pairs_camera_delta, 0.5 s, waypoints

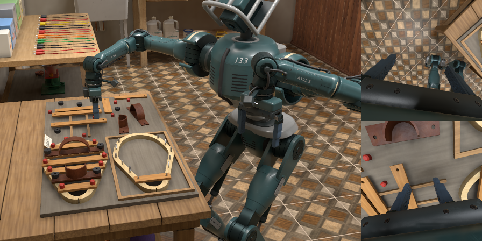R -351 -30 1942, -1 92 40, 24 39 -89, 50. L 220 43 1333, -1 91 41, -69 -30 66, 110. Base. Camera 855, 0 -91 -41

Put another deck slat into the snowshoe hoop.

R: position x=-31 y=-9 z=+53 rotation rx=+0.3 ry=-0.1 rz=+0.2 | L: position x=+0 y=+0 z=+0 | base forward=+0 left=+0 turn_left=+0.0
